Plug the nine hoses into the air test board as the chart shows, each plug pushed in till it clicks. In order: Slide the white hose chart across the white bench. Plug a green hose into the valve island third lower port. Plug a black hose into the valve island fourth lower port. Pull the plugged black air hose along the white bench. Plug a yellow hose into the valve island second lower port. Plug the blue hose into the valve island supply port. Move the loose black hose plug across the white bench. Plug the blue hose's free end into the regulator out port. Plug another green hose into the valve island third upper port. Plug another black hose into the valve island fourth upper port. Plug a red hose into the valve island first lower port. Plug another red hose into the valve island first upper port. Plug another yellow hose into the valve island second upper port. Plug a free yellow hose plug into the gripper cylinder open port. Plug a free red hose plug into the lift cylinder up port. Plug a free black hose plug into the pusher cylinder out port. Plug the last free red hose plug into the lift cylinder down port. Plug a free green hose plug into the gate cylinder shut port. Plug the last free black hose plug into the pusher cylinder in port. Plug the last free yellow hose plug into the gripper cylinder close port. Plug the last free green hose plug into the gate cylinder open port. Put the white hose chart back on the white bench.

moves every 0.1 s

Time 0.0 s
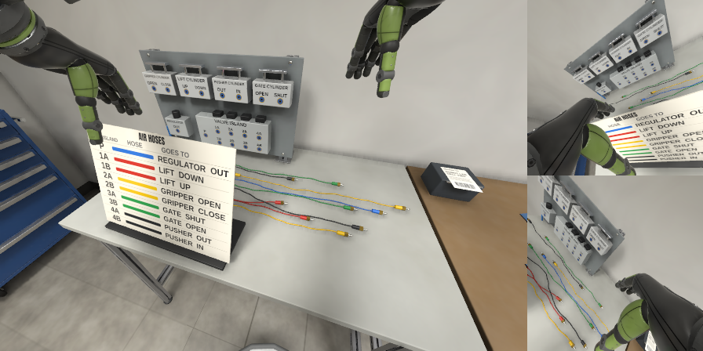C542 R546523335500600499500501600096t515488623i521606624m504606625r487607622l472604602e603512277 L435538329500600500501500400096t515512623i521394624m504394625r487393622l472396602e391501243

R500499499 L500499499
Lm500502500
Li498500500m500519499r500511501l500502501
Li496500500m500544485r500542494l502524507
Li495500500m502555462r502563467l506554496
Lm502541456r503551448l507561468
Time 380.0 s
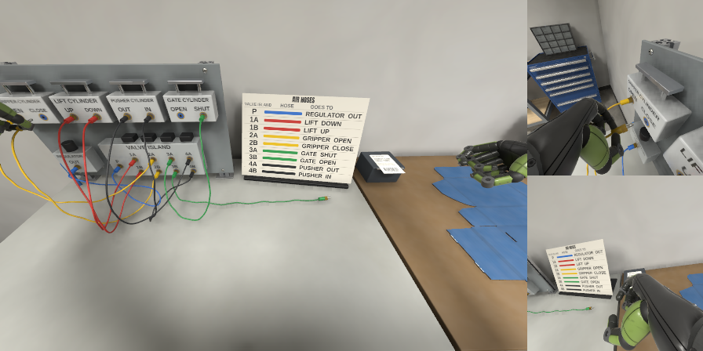C542 R608565325422561514517500598015t517525606i517568607m506543574r490540566l479539559e634564224 L348558360500587550600499502000t518464606i519444608m506455563r490458556l478458551e375538262

hold
hold
L500500499
hold
hold
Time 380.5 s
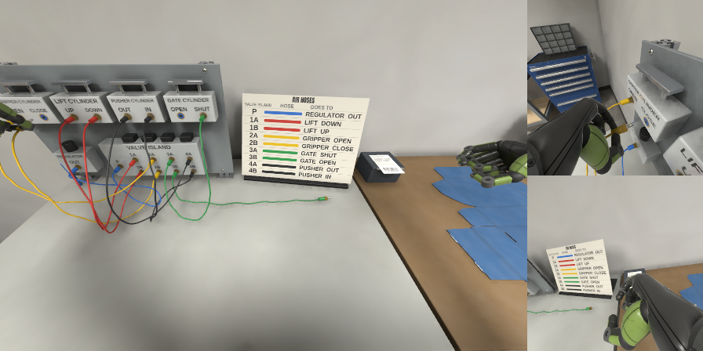C541 R608565325422561514517500598015t517525606i517568607m506543574r490540566l479539559e634564224 L348558360500586550600499502000t518464606i519444608m506455563r490458556l478458551e375538262

hold
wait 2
L500501503
L500503507
L500504509
L500504510
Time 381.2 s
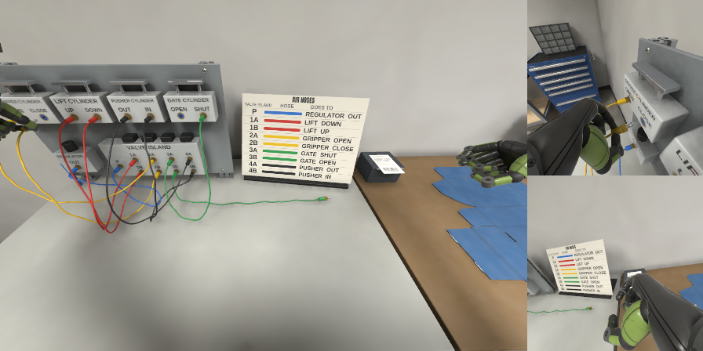C541 R608565325422561514517500598015t517525606i517568607m506543574r490540566l479539559e634564224 L348560363500587550600499502000t518464606i519444608m506455563r490458556l478458551e376538264

L501502509
L500500507
L500499507
L500498506
L500498504
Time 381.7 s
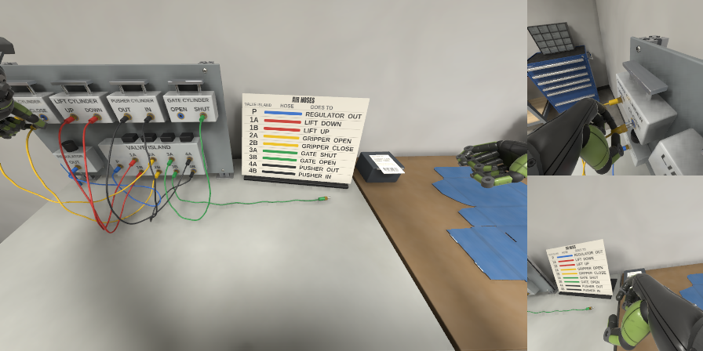C542 R608565325422561514517500598015t517525606i517568607m506543574r490540566l479539559e634564224 L348560367500587550600499502000t517464606i519444608m506455563r490458556l478458551e378537269

L500497503
L500495502
L501493502
L501494503
L501495503
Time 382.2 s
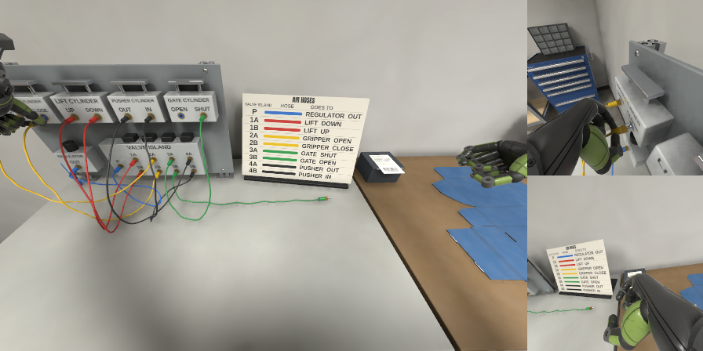C541 R608565325422561514517500598015t517525606i517568607m506543574r490540566l479539559e634564224 L348559368500587550600499502000t516464606i519444608m506455563r490458556l478458551e379536270

hold
hold
hold
L503497505
L505497508
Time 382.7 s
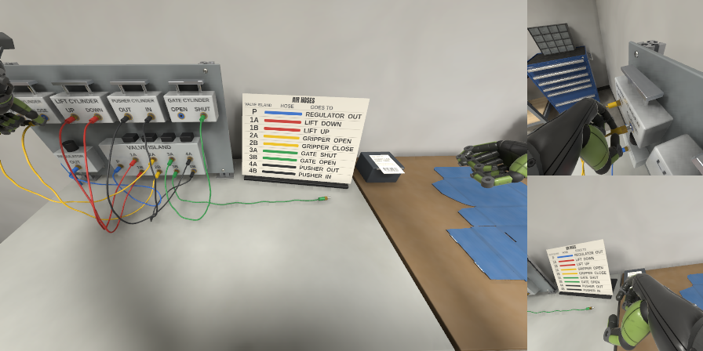C541 R608565325422561514517500598015t517525606i517568607m506543574r490540566l479539559e634564224 L348558369500587550600499502000t516464606i518444608m506455563r490458556l478458551e380536271

L506497511
L506498511
L507498513
L508498515
hold
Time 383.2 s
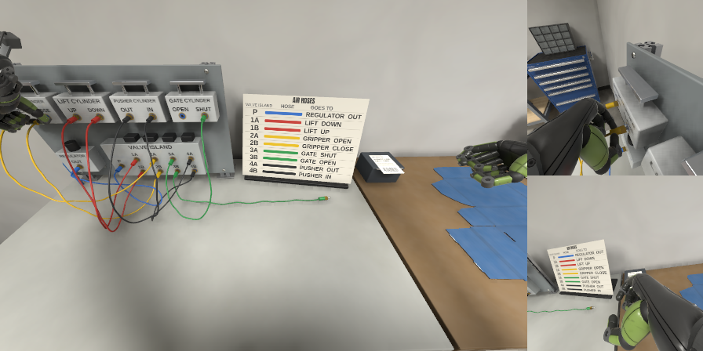C541 R608565325422561514517499598015t517525606i517568607m506543574r490540566l479539559e634564225 L349558372499587550600499503000t515464605i518443609m506455563r490458556l478458551e382536275

hold
hold
hold
L508498512
L509497511
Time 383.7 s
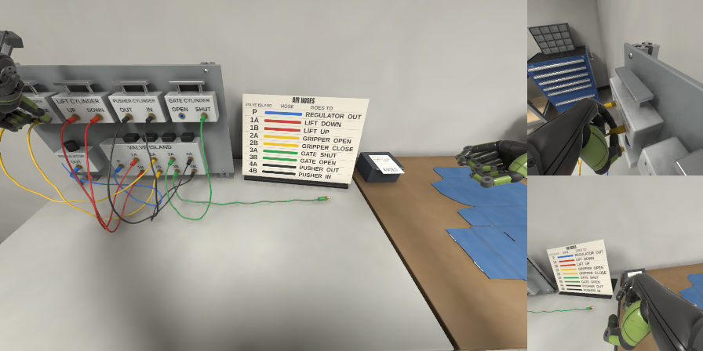C541 R608565325422562514517500598015t517525606i517568607m506543574r490540566l479539559e634564225 L349558372499587550600499504000t515463605i518443609m506455563r490458556l478458551e383535276

L510496512
L510496513
L510496513
L510496513
hold
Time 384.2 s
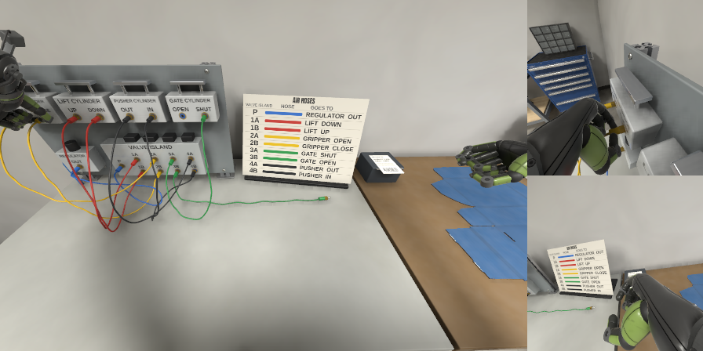C541 R608565325422562514517500598015t517525606i517568607m506543574r490540566l479539559e634564226 L349558373499587550600499504000t514463605i518442609m506455563r490458556l478458551e384535277

hold
L508497509
L506498505
L505498502
L504499499
L504499500
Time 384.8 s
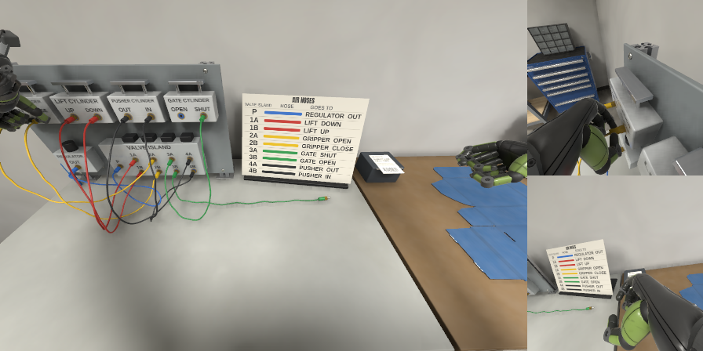C541 R608565325422562514517500599015t517525606i517568607m506543574r490540566l479539559e634564224 L349558371499586550600499503000t515463605i518443609m506455563r490458556l478458551e382535273

hold
L504498501
hold
L501499500500500500500 B500500500
hold
hold
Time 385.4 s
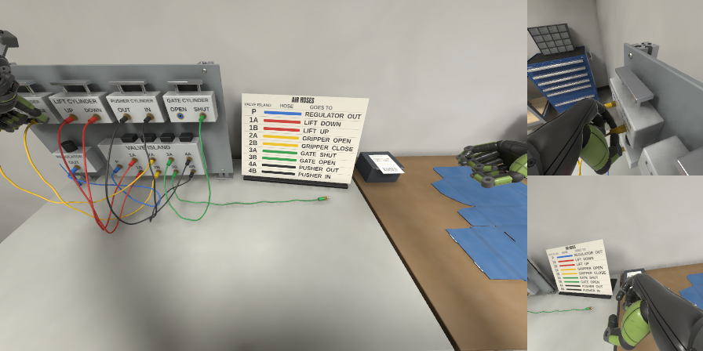C541 R608565325422561514517500598015t517525606i517568607m506543574r490540566l479539559e634564224 L348558371499587550600499503000t516463605i518443609m506455563r490458556l478458551e381536273

hold
L500499499500500500500
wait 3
Lt504480487i505522484r500499500
Lt501490494i502512493
Lt500501500i500501500r500501500
Lt500502500i500498500r500501500
Lt500504500i499496500
Lt500510501i499488499m500501503r500501502l500501502
Lt501512502i499488498m500502507r500501503l500501503
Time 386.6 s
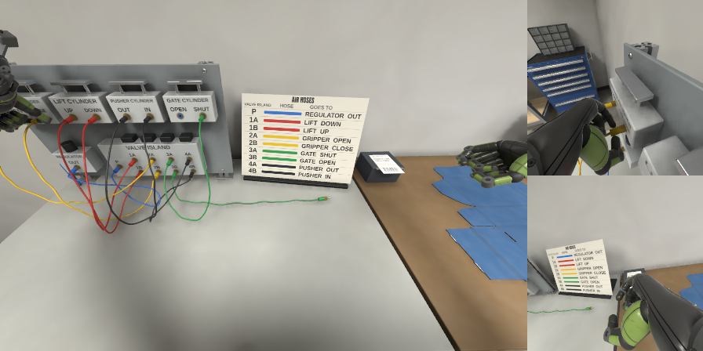C542 R608565325422561514517500598015t517525606i517568607m506543574r490540566l479539559e634564224 L348558371499587550600499503011t516471606i517435609m506455564r490459557l478459552e381536273

Lt501506501i499493499m500502507r500501507l501502506
Lt501501500i500499499m500501507r500501506l501501504
L501497499i500502500m500500505
L502493498500501500500r500500502l500500502
L502487492500502500500r500500502
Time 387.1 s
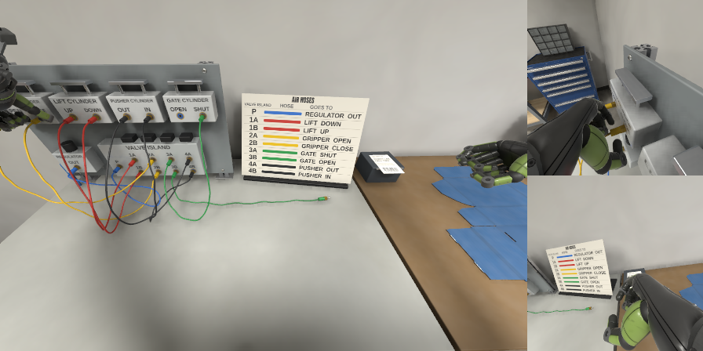C542 R608565325422561514517500598015t517525606i517568607m506543574r490540566l479539559e634564224 L349556370500587550600499502016t517475606i517432608m506457573r490460564l478460557e381535273

L501481484500503500500m500500501r500500502
L504478476500505501500l500500501
L511477469500507500500
L523481472499508500500
L536487481499510500500l501500501
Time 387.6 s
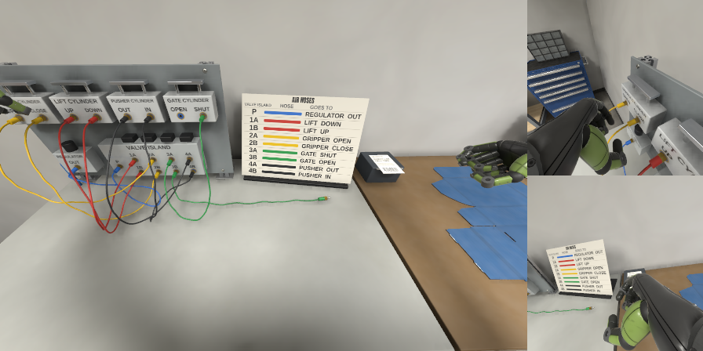C541 R608565325422561514517500599015t517525606i517568607m506543574r490540566l479539559e634564224 L357546358505587549600500490015t517474606i517432608m506457574r490460566l478460558e375535262

L549492491499510500500
L557496498498510500500l501501501
L560497501498510500500
L561498501499510500500e506490507
L560498500499510500500e508488509
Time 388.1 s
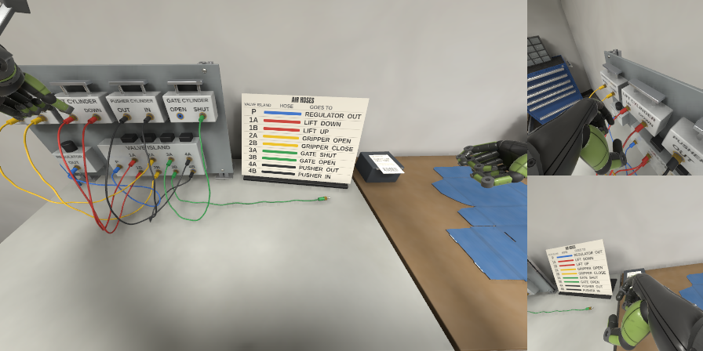C542 R608565325422561514517500599015t517525606i517568607m506543574r490540566l479539559e634564224 L388544356513588546596501472015t517474606i517432608m506457574r490460566l479461559e376533261

L560498500499511500500e510488512
L560499501498511500500
L559498501498510500500
L560499501499510500500
L560500500499510500500
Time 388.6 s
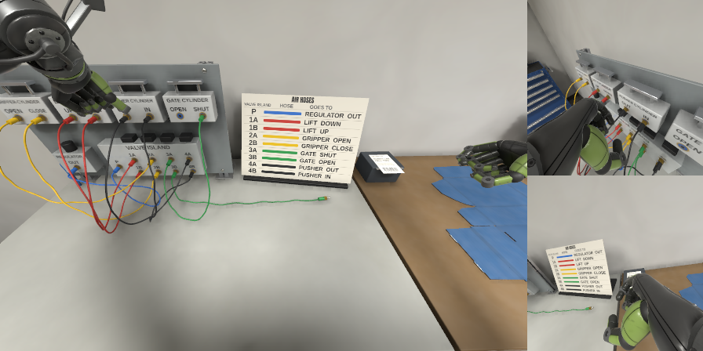C542 R608565325422561514517500598015t517525606i517568607m506543574r490540566l479539559e634564224 L421544356520589541589501454015t517474606i517432608m506457574r490460566l479461559e383526270

L559499500499510500500
L558499500499510500500e523485519
L559499500499510500500e525485519
L559499500499510500500e528487521
L559500500499510500500e530489521
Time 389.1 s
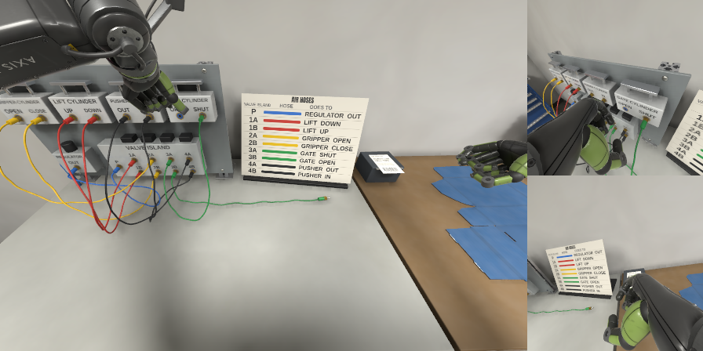C541 R608565325422561514517500598015t517525606i517568607m506543574r490540566l479539559e633564224 L455544356527590534579500438015t517474606i517432608m506457574r490460566l479461559e397519282

L558500500500510500500e532489520
L558499500500510500500e534491519
L558500500499510500500e537492518
L555506500499510500500
L552513500500510500500
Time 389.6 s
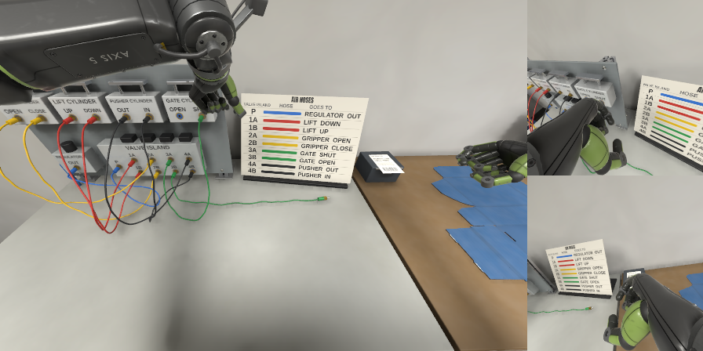C542 R608566325422561514517500598015t517525606i517568607m506543574r490540566l479539559e633564224 L487546356532591528566500425015t517474606i517432608m506457574r490460566l479461559e416514292

L548523500500510500500
L544532500500510500500
L541538501500510500500
L540541500500510500500
L540543500500510501500
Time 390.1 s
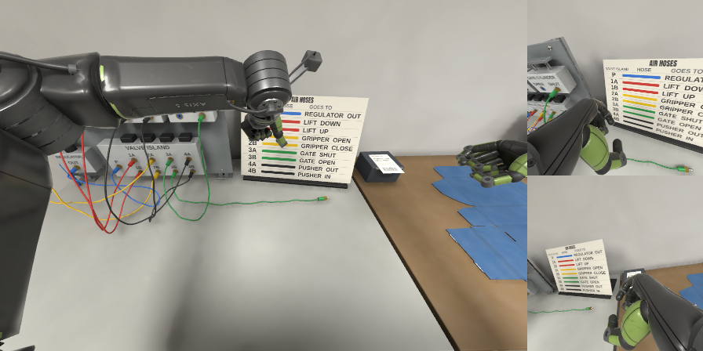C542 R607565325422561514517500598015t517525606i517568607m506543574r490540566l479539559e633564224 L511566356535591521551500414015t517474606i517432608m506457574r490460566l479461559e431521301

L540542500500510501500
L540542499500510500500
L540542499500509500500
L540543500500509500500
L540542501500510501500e533537509
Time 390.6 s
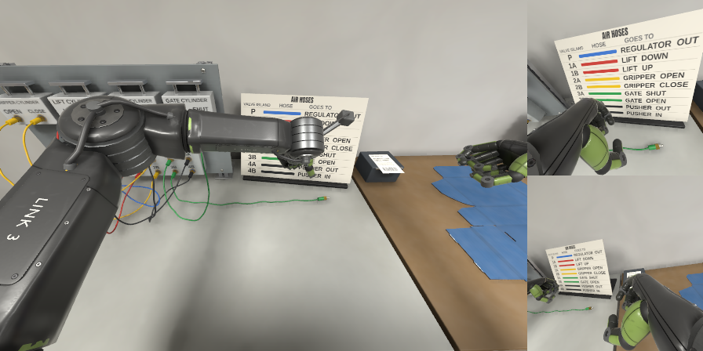C542 R607565325422561514517500598015t517525606i517568607m506543574r490540566l479539559e633564224 L534590355537592513534500406015t517474606i517432608m506457574r490460566l479461559e448534307

L538542501500510501500e531552509
L535541500500510500500e526556505
Re500501501 L527540500501509500500e521552500
L518537500501509500500e514541498
L510531500500509500500e509529498
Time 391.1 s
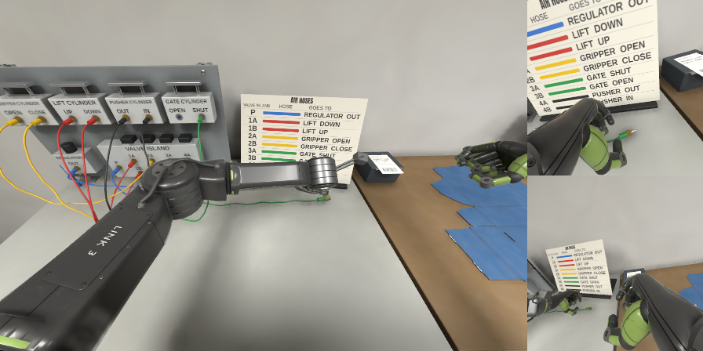C542 R607566324422561514517500598015t517525606i517568607m506543574r490540566l479539559e633565224 L550613355537593505515500401015t517474606i517432608m506457574r490460566l479461559e460561309

L502526501500507500500e502525498
L498518500501505500500e500520499
L498505500501502500500e500508499
hold
hold
hold
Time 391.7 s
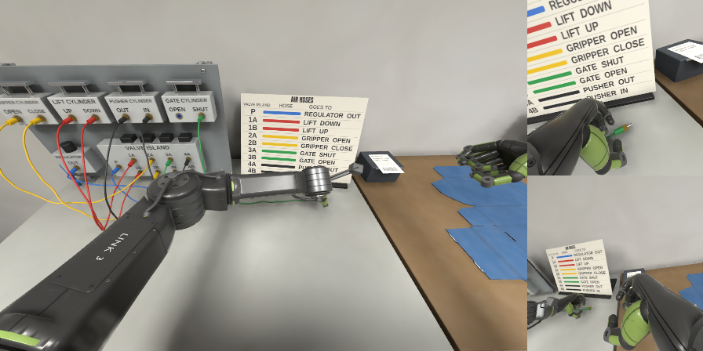C542 R607565324422561514517500599015t517525606i517568607m506543574r490540566l479539559e633564224 L550619355537593504510500400015t517474606i517432608m506457574r490460566l479461559e460567308

L499500500
L499501502500499500500
L500502502500498500500
L500502502500498499500
L499502503500498499500
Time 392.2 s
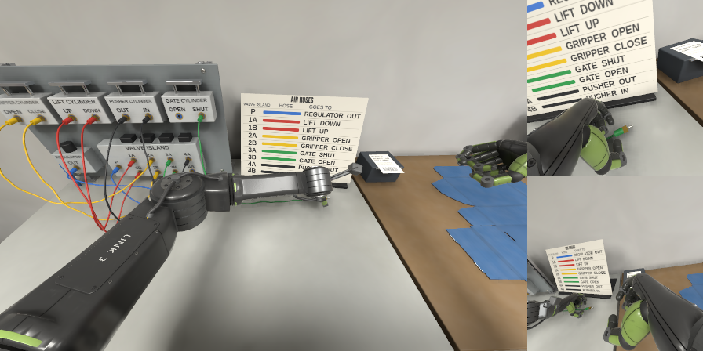C542 R607566324422561514517500598015t517525606i517568607m506543574r490540566l479539559e633564224 L551620357537593504512500401015t517474606i517432608m506457574r490460566l479461559e461568308

L499502503500498500500
L500502502500498500500
L500503502500498500500
L499503501
L499503500501499500500
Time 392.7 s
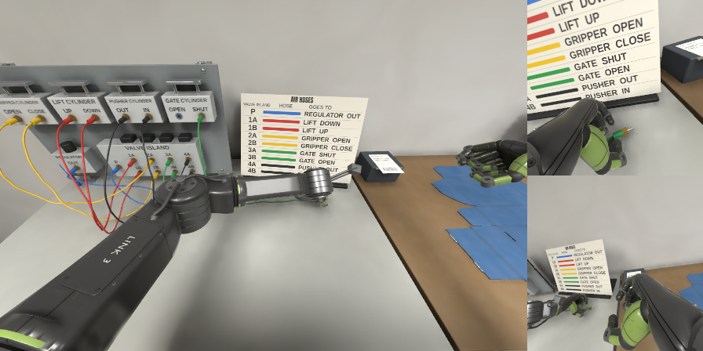C542 R607566324422561514517500599015t517525606i517568607m506543574r490540566l479539559e633564224 L551622358537593505515500401015t517474606i517432608m506457574r490460566l479461559e463569307

L499504500
L499504499
L499503499
L499503499
L499504499
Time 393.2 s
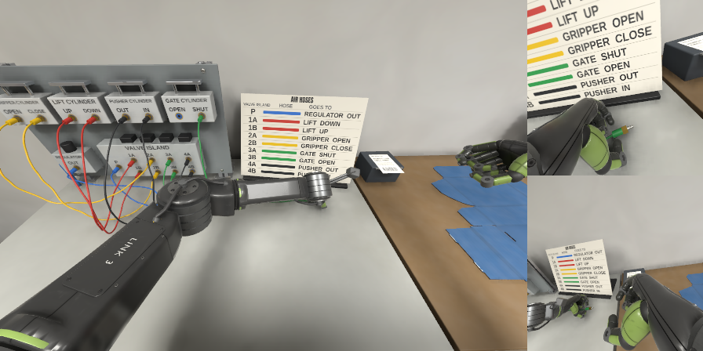C542 R607565324422561514517500598015t517525606i517568607m506543574r490540566l479539559e633564224 L551625359537593506516500401015t517474606i517432608m506457574r490460566l479461559e463570307

L500504499
L500504499
L499504499
L498504499
L499498499
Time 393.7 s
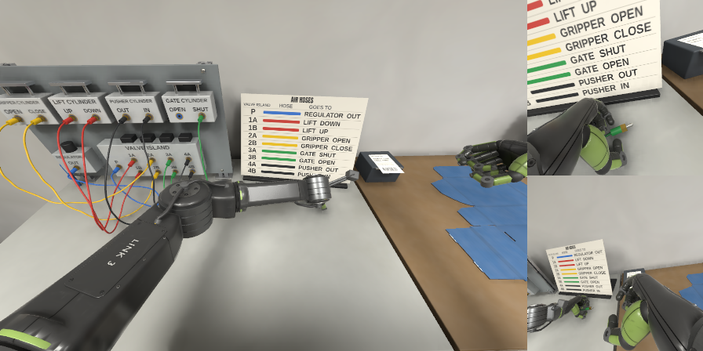C541 R607565325422561514517500598015t517525606i517568607m506543574r490540566l479539559e633564224 L551627359537593506515500401015t517474606i517432607m506457574r490460566l479461559e464572307

L499498499t500500501
hold
hold
hold
hold
L499500500500503500500t500495500i500505500
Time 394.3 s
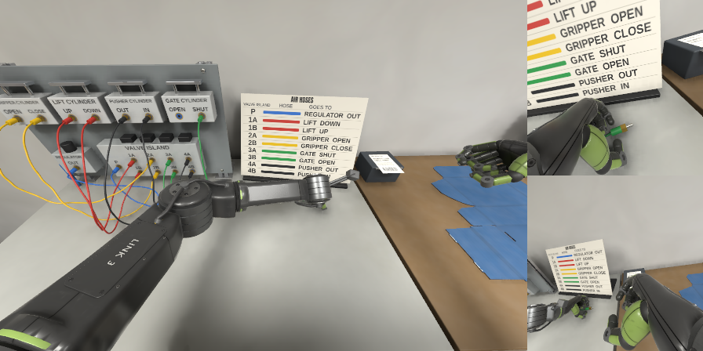C542 R607565324422561514517500599015t517525606i517568607m506543574r490540566l479539559e633564224 L551626359537593506515500401015t517474607i517432608m506457574r490460566l479461559e464571307

L499500501500505500500
L498500501t500498500i500501500
L498500501500501499500t500495498i501505498m500500499r500500499l500500499
Lt501488495i502512494m500500497r500500497l500500498
Lt502480490i504519489l500500497
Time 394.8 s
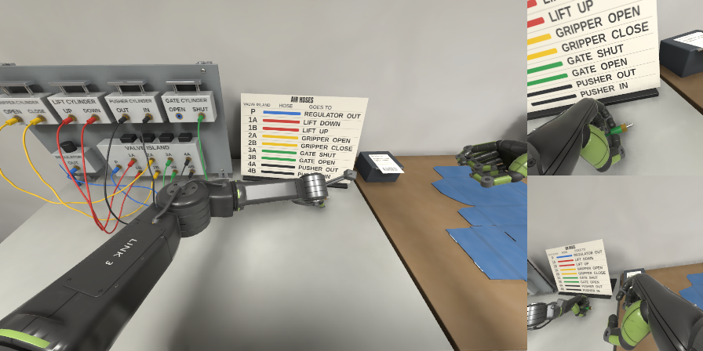C542 R607566325422561514517500598015t517525606i517568607m506543574r490540566l479539559e633564224 L551627359538593504511500401000t518464604i519442605m506457572r490460564l479461558e463572307

Lt502483492i503515492m500500497r500500497l501500497
Lt501489495i502510496m500500497r500500497
Lt500494497i501507497m500500497r500500497l501499498
Lt500496497i501506497m500500497r500500497l500499498
Li501507497m500500497r500499497l500500498
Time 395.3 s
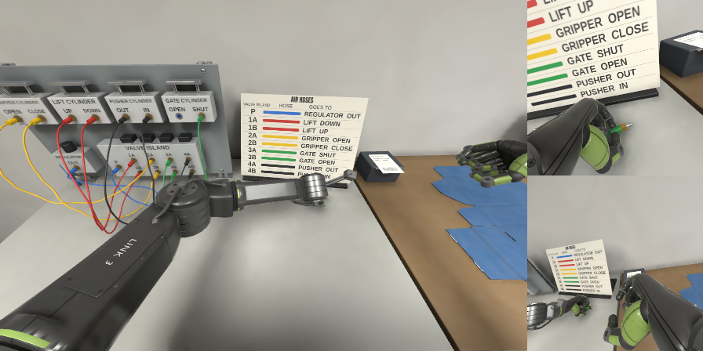C542 R607565324422561514517500599015t517525606i517568607m506543574r490540566l479539559e633564224 L551627359538593504511500401000t518463604i519441606m506457567r490460560l479460554e462572307

Lt501492497i502509497m500500497l500500498
Lm500500497r500499497l500499498
Lt500491496i501509496l500499498
Lt501490496m500499498r500499498
hold
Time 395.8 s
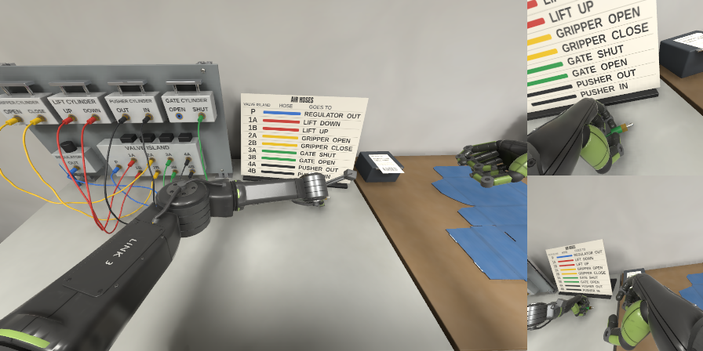C542 R607565324422561514517500598015t517525606i517568607m506543574r490540566l479539559e633564224 L551627359538592504511500401000t518463605i518442607m506456564r490459556l478459551e462572307

L499498498i502509495m500499499r499498499l500499499
L498497497
L497491495m500499499
L494483492500499500500r500499500
L490474486500497500500
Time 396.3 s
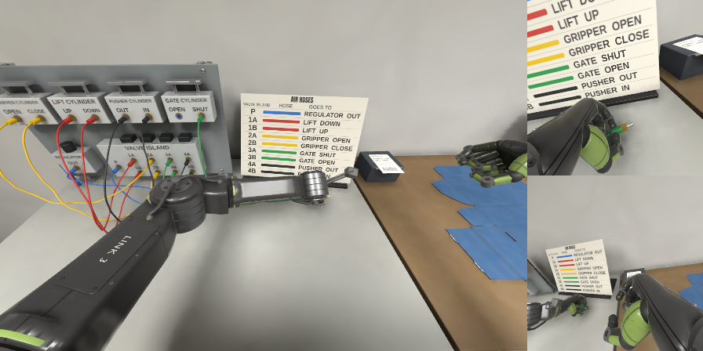C542 R607566324422561514517500599015t517525606i517568607m506543574r490540566l479539559e633564224 L549622357538593504512500401000t518463606i519442607m506455562r490457556l478458551e460570308

L485466481499494500500
L477465475496491500500t501490495i502511494
L469467471492490499500t501487493i502513492
L462473467488489499500t501485491i502515490
L457480464487489500500t502483489i502517488
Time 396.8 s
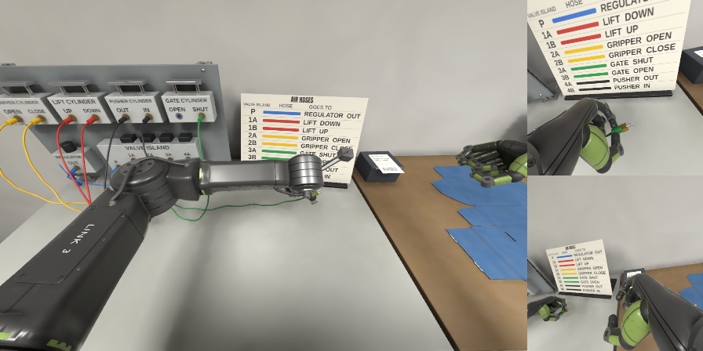C542 R607565324422561514517500599015t517525606i517568607m506543574r490540566l479539559e633564224 L534606342538592500530487405000t518463606i520442607m506455562r490457556l478458551e447561310

L454485462487489501500t503481488i502519487
L453486462487489501500t503479486i503520485
L453486462487489501500e467500496
L453487462487490502500i505520485e468492495
L453487462487490503500e467472492
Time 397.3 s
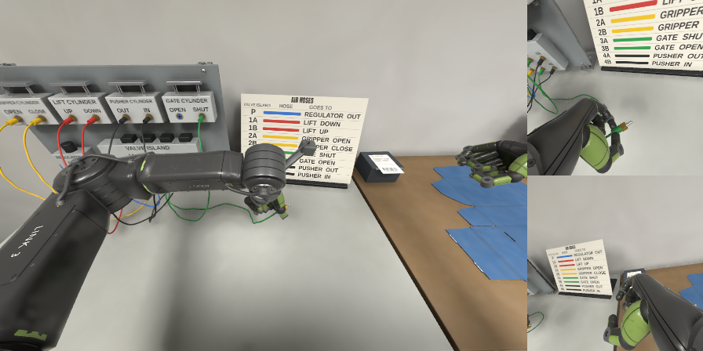C542 R607566325422561514517500599015t517525606i517568607m506543574r490540566l479539559e633564224 L509599322538591487548468418000t518463605i519442607m506455562r490457556l478458551e428558309

L453486461487489503500e465467489
L451486463487489503500e464468484
L450487467487490504500e463475481
L448486475490490504500e461476476
L445485483494490504500e458480471
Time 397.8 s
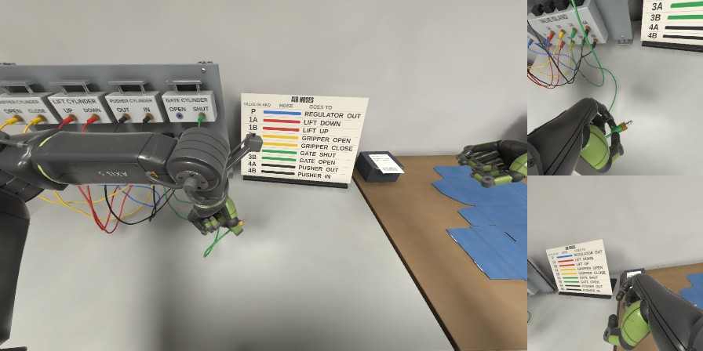C542 R607565325422561514517500599015t517525606i517568607m506543574r490540566l479539559e633564224 L482591305537590477565458437000t518463605i518442607m506455562r490457556l478458551e407542300

L442485489498489505500e457483466
L440485494499490505500e458487461
L441484497499490505500e461491459
L444483500499490505500e466490458
L453478506499490505500e479484465
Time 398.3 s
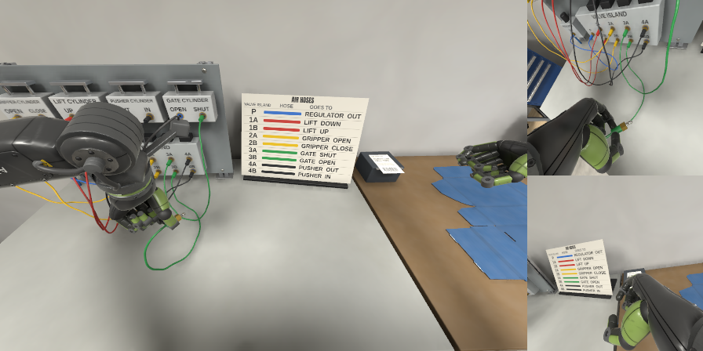C541 R608565325422561514517500599015t517525606i517568607m506543574r490540566l479539559e634564224 L451583304533593483580463452000t518463605i518442607m506455562r490457556l478458551e385535278

L466470514500489504500e492476475
L479462522503489504500e505465484
L491455528508490505500e516455489
L498451532511490505500e523454492
L499450533512489504500t503482489i505519487e526458493
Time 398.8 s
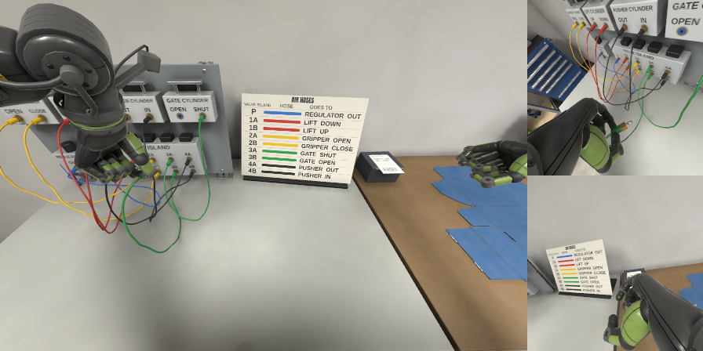C541 R608566325422561514517500598015t517525606i517568607m506543574r490540566l479539559e633564224 L444560319528596500590474466000t518463605i518442607m506455562r490457556l478458551e388516269

L499453534512489503500t502484490i504517488e526466496
L498458536512489503500t503482489i505519487e524476503
L498472540513489502500t503479487i505520485e522486510
L499487544513489501500
L499503545513489501500i505520484
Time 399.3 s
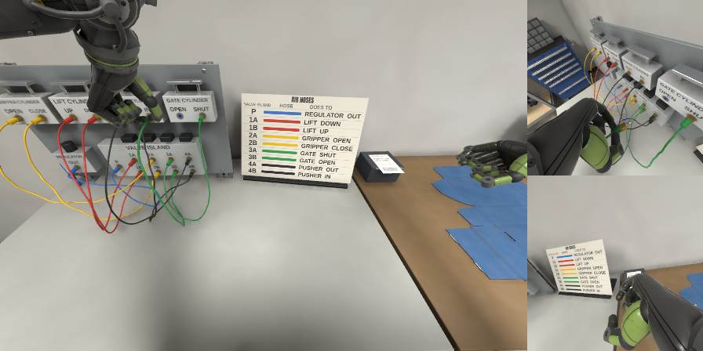C541 R608565325422561514517500598015t517525606i517568607m506543574r490540566l479539559e633564224 L443544342521594527597484481000t518463606i518442608m506455562r490457556l478458551e401505272

L498515542513489501500t503480487
L498521536513489500500
L499522529513489500500
L499521522510490499500
L500517517505491499500
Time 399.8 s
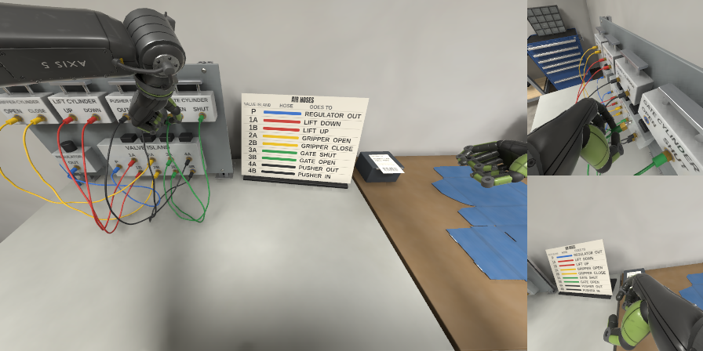C542 R608565325422561514517500598015t517525606i517568607m506543574r490540566l479539559e633564224 L443555360513586549599486497000t518463606i518442607m506455562r490457556l478458551e407508282

L499511511502494499500t502484491i504517488
Lt502488494i503513491m500499499r500499498l500499499
Lt501492496i502510493r500499499
L499499498500500500500
Lm500501501l500500501
